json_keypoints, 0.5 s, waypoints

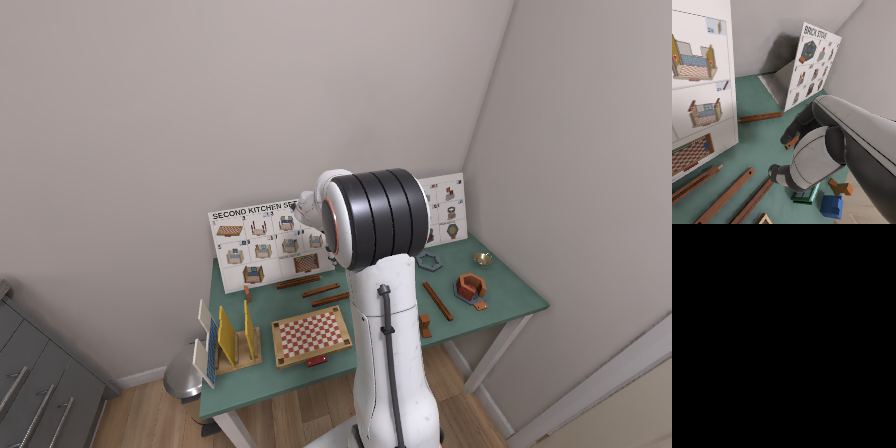R 603 -209 146, -3 3 -100, 25 -97 -4, 26, tips 21 33 177, 22 100 178, 9 62 105, -14 57 94, -30 55 85. Base. Camera 19 116 797, 71 -36 -61, -45 -89 0
{"arm": {"points": [607.1, -212.0, 266.2, 597.5, -186.1, 147.2, 608.9, -230.9, 145.5], "thumb": [21.1, 33.3, 176.9], "index": [21.8, 99.5, 177.9], "middle": [9.0, 62.1, 105.4], "ring": [-14.1, 57.2, 94.0], "little": [-30.1, 55.3, 84.7]}, "base": [0.0, 0.0, 0.000]}

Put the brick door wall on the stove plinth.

{"arm": {"points": [665.1, -27.4, 250.7, 660.5, -3.7, 130.9, 665.7, -49.4, 130.5], "thumb": [21.2, 33.1, 177.0], "index": [21.2, 99.8, 177.9], "middle": [8.8, 61.9, 105.1], "ring": [-14.1, 57.3, 94.0], "little": [-30.6, 56.0, 84.0]}}
